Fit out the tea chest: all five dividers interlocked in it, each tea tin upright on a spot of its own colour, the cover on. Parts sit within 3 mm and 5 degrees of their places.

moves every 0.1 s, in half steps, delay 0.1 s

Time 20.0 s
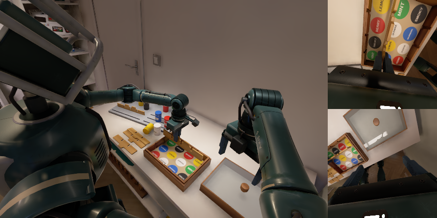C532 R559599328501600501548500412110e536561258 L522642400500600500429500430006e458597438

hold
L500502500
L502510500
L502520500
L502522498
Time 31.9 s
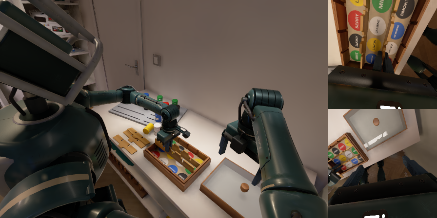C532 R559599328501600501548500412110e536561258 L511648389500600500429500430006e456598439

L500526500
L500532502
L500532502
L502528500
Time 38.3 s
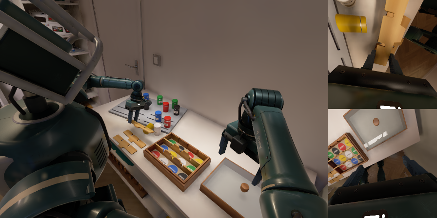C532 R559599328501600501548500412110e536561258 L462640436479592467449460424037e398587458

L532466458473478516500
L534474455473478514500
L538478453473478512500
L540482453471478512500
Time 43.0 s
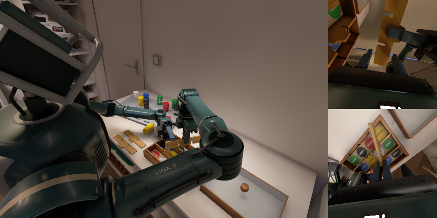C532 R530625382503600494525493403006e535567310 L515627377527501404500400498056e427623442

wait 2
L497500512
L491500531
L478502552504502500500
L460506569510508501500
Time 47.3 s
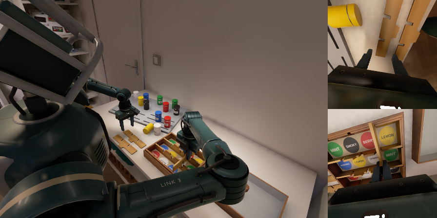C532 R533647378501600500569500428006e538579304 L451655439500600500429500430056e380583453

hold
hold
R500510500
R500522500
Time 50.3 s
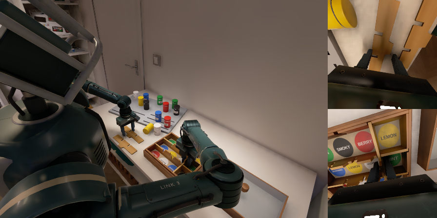C532 R533657378501600500569500428020e537584305 L452665439502600501428502430056e381586453

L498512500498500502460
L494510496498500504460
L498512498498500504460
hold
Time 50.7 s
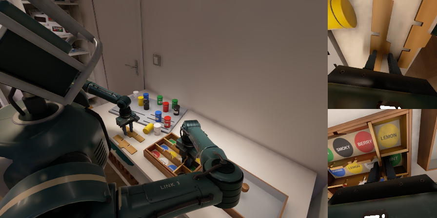C532 R533657378501600500569500428020e537584305 L452665439501600501428502430016e381586453

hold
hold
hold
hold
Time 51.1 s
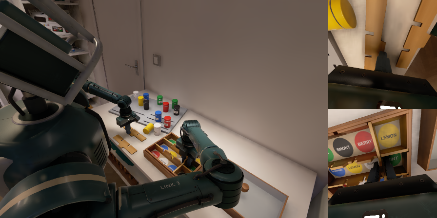C532 R533657378501600500569500428020e537584305 L452665439501600501428501430000e382586454

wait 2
L498500504
L498484504500500502540
L499464510500498500540
L496454520500496500540
L491464537498494502540
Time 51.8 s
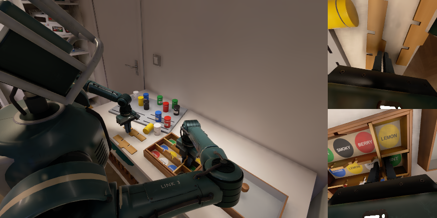C532 R533657378501600500569500428020e537584305 L451660441500600500429501430015e380584453

L492480550498494502536
L490492545
L493498534500498500500
L497500518
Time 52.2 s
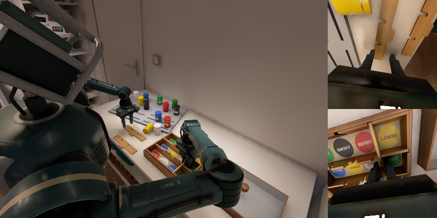C532 R533657378501600500569500428020e537584305 L449656451499600499432499427056e377581452

L500500506
hold
hold
L500516502
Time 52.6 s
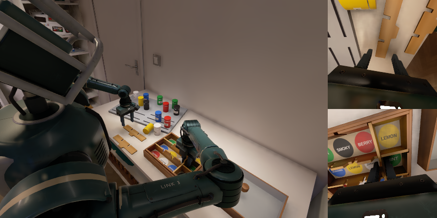C532 R533657378501600500569500428020e537584305 L449656452499600499432499427056e377581452

L498532502
L498542502500500498500
L500540500
L500532500
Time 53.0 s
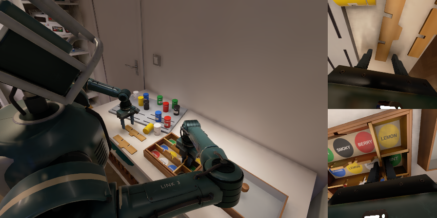C532 R533657378501600500569500428020e537584305 L449664452500600499432500427056e378583453

L500520500
L500510500
hold
L500502500
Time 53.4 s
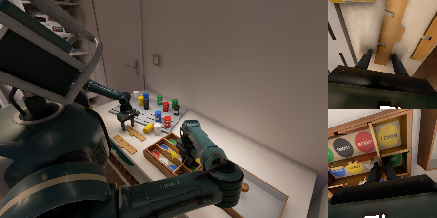C532 R533657378501600500569500428020e537584305 L449666452500600500432500427056e379584453

L500502500500500500460
L500502500500500500460
L500502500500500502460
L498502498500500502460
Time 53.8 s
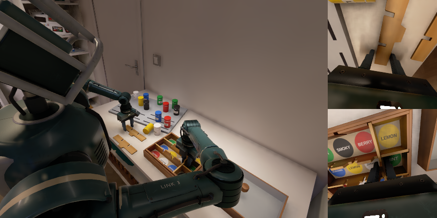C532 R533657378501600500569500428020e537584305 L449666452500600500432500427038e379584453

L498502498498500500462
hold
hold
hold
R500478500 L500482500
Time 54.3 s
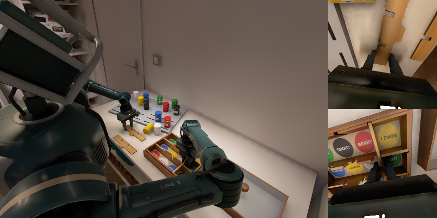C532 R533657378501600500569500428020e537584305 L449666452500600500432500427037e379584453

R500450502 L500460498498498502500
R500422502500504500500 L502436494496494506500
R500404500500508500512 L505422486489490511500
R498394502500518500500 L510426481481486516500
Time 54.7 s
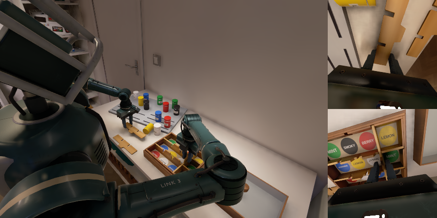C532 R533641378501600500567500426023e538576304 L449654451496600496435494424037e379582453

R496392506500530500500 L512440477476482518500
R491394511500536502500 L514450473474480518500
R487396515500536502500e487442515 L519456469472480518500e541510513
R476408524498534500500 L523462468472480518500e543512512
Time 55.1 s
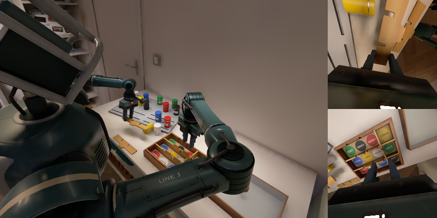C532 R531620380500600500550500413032e536564305 L452643445486596478447474419037e386585455

R465424535498530500500 L527466466473480516500
R454456546500528500500 L529472460473480516500
R450486552500524500500 L532474458473480514500
R461512539500514500500 L535478459471480512500
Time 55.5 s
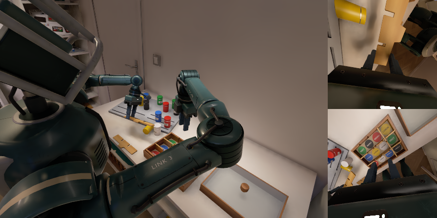C532 R521607390500600500527500404032e530557315 L459635436479586453467449421037e396589457

R480526520 L535484459469480510500
R493522507 L538488455469480510500
L538490455471480510500
L538492455471480508500
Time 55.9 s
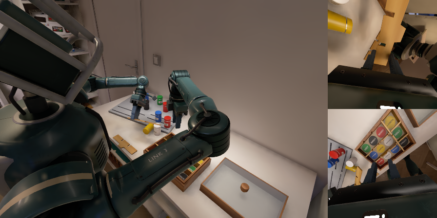C532 R519611393500600500525500403032e529559318 L466632428481573434481431430037e403593457

L540494455469480506500
L540494453468480503500
L540494455470478504500
L542494455470478504500e510520495
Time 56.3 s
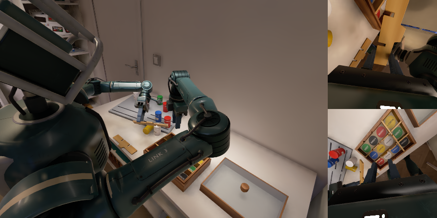C532 R519611393500600500525500403032e529559318 L476631416491552415496414448037e406598456

L542494455470480502500e510518495
L539494459472484500500e510518495
L535496465478486500500
L533496465482488499500
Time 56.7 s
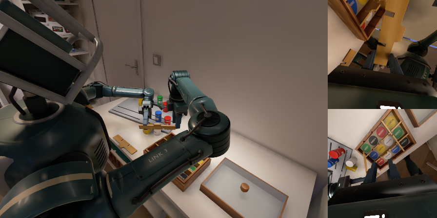C532 R519611393500600500525500403032e529559318 L484629408502535406502406465037e409602455

L533494465482488499500
L533494469482488499500
L533496469482490499500
L533496467484490497500
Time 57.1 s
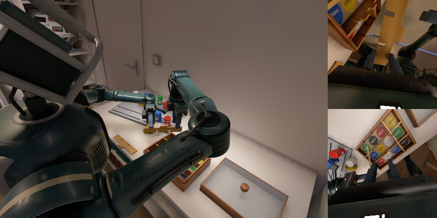C532 R519610393500600500525500403032e529559318 L491629400510522403504402479037e412608453

L533496467484488497500
L533496467482488497500
L533496467482488497500e512540479
L535496469484490497500e512548473
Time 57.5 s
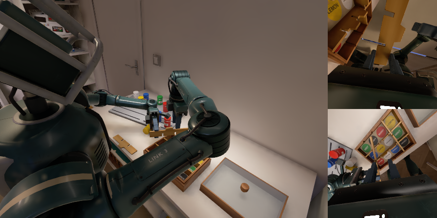C532 R519610393500600500525500403032e529559318 L499628393519509402503400492037e414614449

L533496471484490497500e512546471
L520498482e505528482
hold
hold
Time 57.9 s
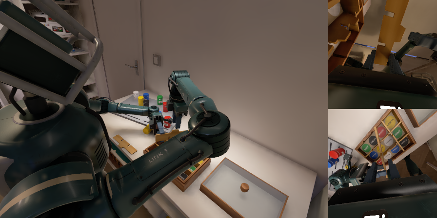C532 R519611393500600500525500403032e529559318 L504627388525500403501400500037e416621445

hold
hold
R500514500
R500530500500502500500
R500542500
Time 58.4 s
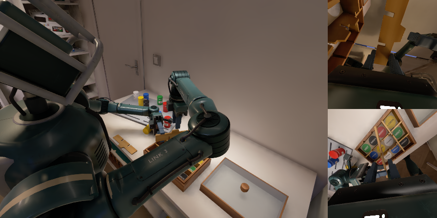C532 R519614393500600500524500403032e529561318 L504627388525500403501400500037e416621445

R500544500
R500544498
R500542500502500498468
R500532500
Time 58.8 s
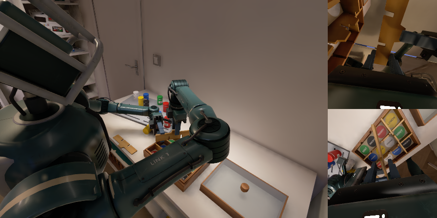C532 R519622392500600500524500403032e531565318 L504627388525500403501400500037e416621445

R498518500500500500500
R500508500
R500504500
hold
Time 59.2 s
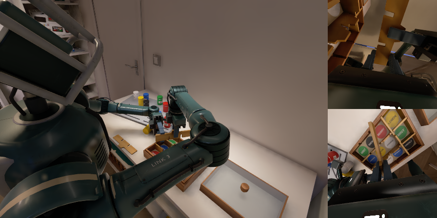C532 R519626393501600500524500403006e531567318 L504627388525500403501400500037e416621445

R500500500
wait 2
L500498500500500500519
hold
L500500500
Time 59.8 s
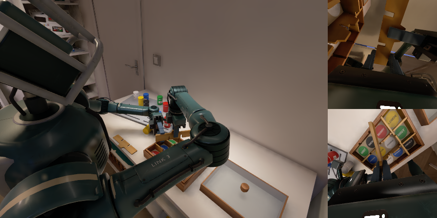C532 R519626393501600500524500403006e531567318 L504627388525500403502400500046e416621445

hold
hold
hold
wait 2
L497500510
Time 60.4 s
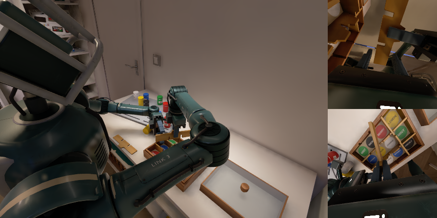C532 R519626393501600500524500403006e531567318 L504627388525500403502400500056e416621445

L492500529e490506495
L482502545502502500500e484502499
L472508548508506501500
L467512539516510503500
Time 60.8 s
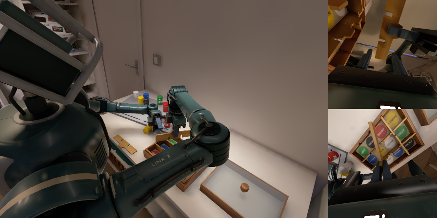C532 R519626393501600500524500403006e531567318 L500628396523503403502400498056e413620446

L468512523524516504500
L469512511530520504500
L471510510532520505500
L473512508530520502500
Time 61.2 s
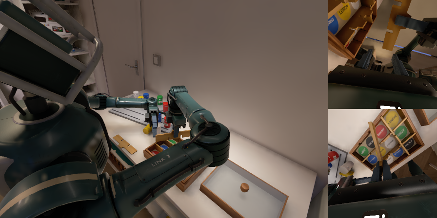C532 R519626393501600500524500403006e531567318 L493630400509524403503403477056e413614449

L473512506530520502500
L474512504530520500500
L473510506530520498500
R502504496500498500500 L473510506530520498500e507470513
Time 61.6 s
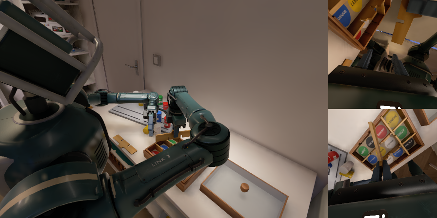C532 R519626392501600500524500403006e531567318 L487633402493548412497412452056e415610452

R509512491500492500500 L473512506530518498500e505470512
R511520489500484500500 L474512504530518496500e503478508
R509526489500476500500 L474512504531520494500e503482506
R509530491500470500500 L473512506529520492500
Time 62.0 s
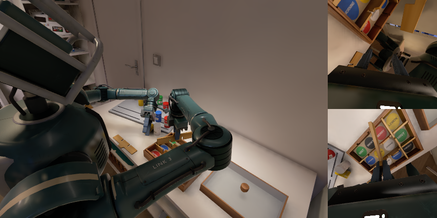C532 R521631390501600500538500407006e532569316 L481636403483567428486426435056e416604454

R507534493500468500500 L473512506529520492500
R504534496500466500500 L473514506529520492500
R502534496500466500500 L476514504529520490500
R502532496500470500500 L476514504529520490500
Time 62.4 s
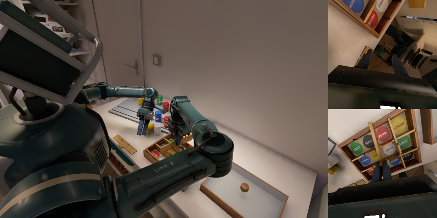C532 R522637389501600500558500418006e533573315 L476638404479580444473441424056e415601455

R502530498500474500500 L475514506529520488500
R502526500500480500500 L475516506527520488500
R500524500500490500500 L476516504525520486500
R498520500500496500500 L476516504525520486500
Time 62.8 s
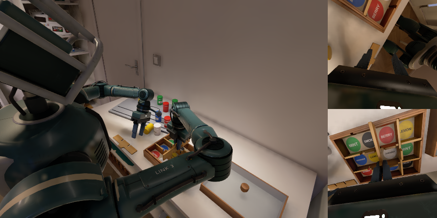C532 R522644389501600500569500428006e533576315 L470642405482593468453463419056e414600455

L476518504525518484500
L478520504525518484500
L478520504525520484500
L480524504524520482500
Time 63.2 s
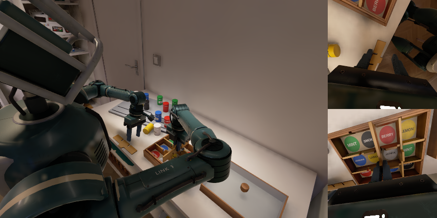C532 R522645389501600500570500428006e533577316 L465646406489599487440483422056e410599456

L480530504522518482500
L484534503515514487500
L490536501509508493500
L496530502504504496500
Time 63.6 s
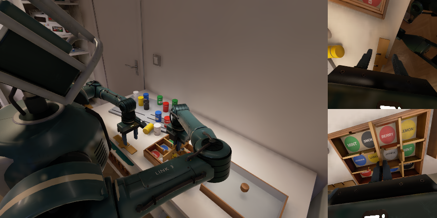C532 R522645389501600500570500428006e533577316 L462653406499600500431499427056e405600455

L498514500
hold
hold
R500506500
R500514500
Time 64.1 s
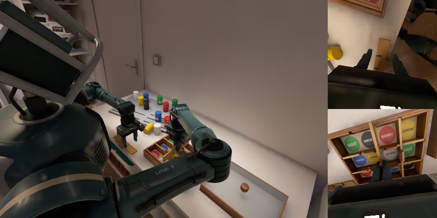C532 R522645389501600500570500428006e533577316 L462655406500600500431500428056e405601455

R500516500
R500512500
R500506500
hold
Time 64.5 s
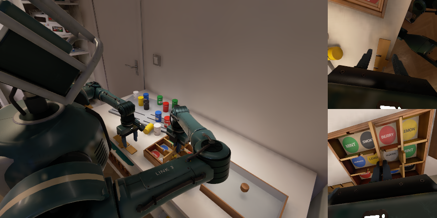C532 R522648389501600500570500428006e533579316 L462655406500600500431500428056e405601455

hold
R498512500
R498522500
R500528500
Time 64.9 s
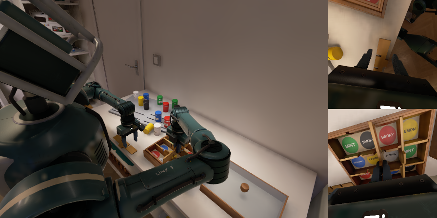C532 R522649389501600500570500428006e533580316 L462655406500600500431500428056e405601455

R500530498
R500530498
R500528498
R500524500
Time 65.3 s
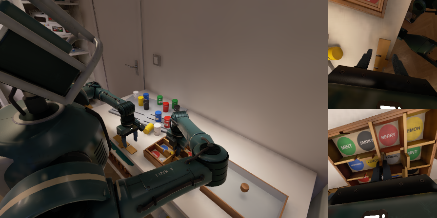C532 R522655389501600501569500428006e532583316 L462655406500600500431500428056e405601455

R500518500
R500512500
hold
hold
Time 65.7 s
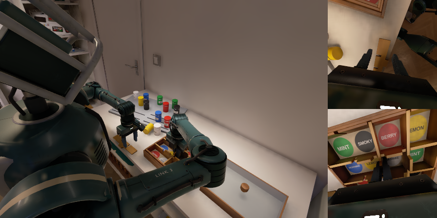C532 R522657389501600500569500428006e532584317 L461655406500600500431500428056e405601455

R500504498500500500514
R500502498
R500500500
hold
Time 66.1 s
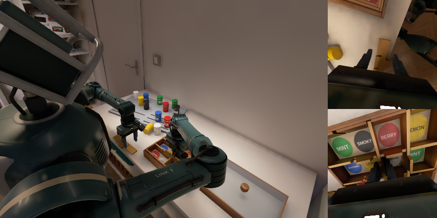C532 R522657389501600500569500428020e532584317 L462655406500600500431500428056e405601455

hold
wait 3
L500518498
L500534496500498500500
L500544498
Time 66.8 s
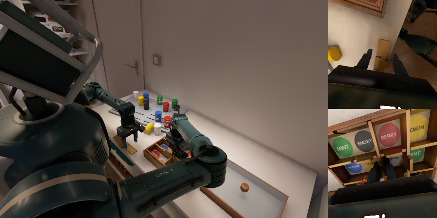C532 R522657389501600501569500428020e532584317 L462658406499600500431500427056e405602455

L500544500
L500534500
L500522498
L500512500
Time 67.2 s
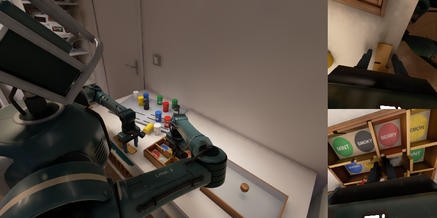C532 R522657389501600501569500428020e532584317 L462666406499600500431500427056e404605454

L500504500
hold
L500502500500500500460
L500502500500500500460
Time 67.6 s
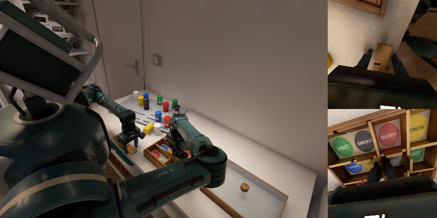C532 R522657389501600501569500428020e532584317 L462666406500600500431500427047e404605454

L500502500500500500460
L500502500500500500460
L500502502500500500490
L500502502500500500490
L500502502500498500490
hold
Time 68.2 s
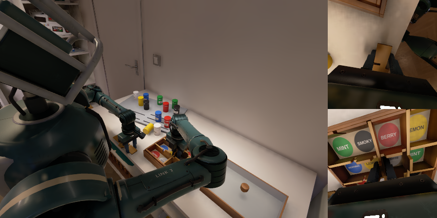C532 R522657389501600501569500428020e532584317 L462666406500600500432500427037e404605454

hold
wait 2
R500478500 L500482500
R500450500 L500462500
R500422502e504452496 L504446502494494505500e502492504
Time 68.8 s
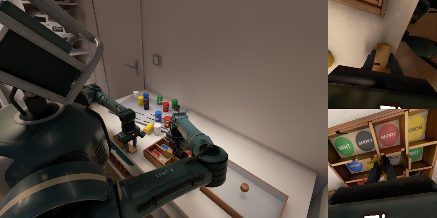C532 R522652389501600501569500428020e533581316 L462662406500600500432500427037e404604454

R498404500500500500512 L510440505487484511500e513474509
R496394502 L514446505483478515500
R494394503 L518456505481476516500
R486392505 L518464505479476514500
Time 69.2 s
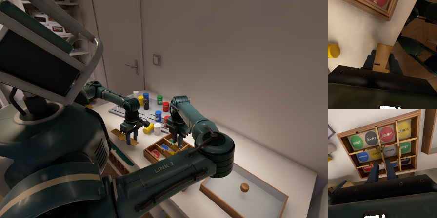C532 R521629389501600501569500428020e533569315 L464651407491599487444484418037e407599456

R477396508 L520466506477476512500
R461410513498500502500 L520468506477474512500
R444426518 L522470506477474512500
R428456522 L522470506475474510500
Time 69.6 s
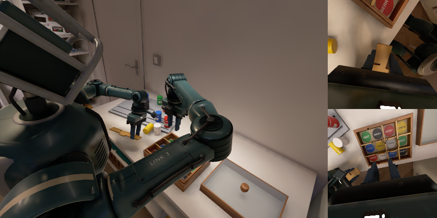C532 R510608392500600500569500428032e529559318 L470643408486593465466462414037e408598456

R422486524 L524472504475476508500
R442512517 L526474504475476508500
R471526510 L528476502473474506500
R490520503 L530478502474474504500
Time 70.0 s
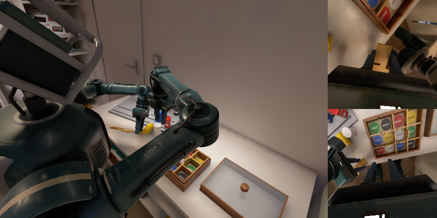C532 R500610396500600500569500428032e525558325 L476637409490583445485444419037e408598456

L528482502474474504500
L530484500474474502500
L530484500474474502500
L530486500474474500500
